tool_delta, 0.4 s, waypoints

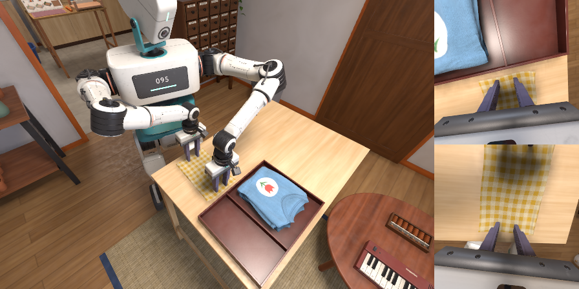R -113 725 624, -3 100 -2, -79 -4 -62, 40. L 17 726 461, -3 100 -2, -78 -4 -62, 40. Base. Camera 1504, 0 72 70, 100 -1 0

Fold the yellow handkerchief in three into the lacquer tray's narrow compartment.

R500500506 L500501505500500500500 B500500500
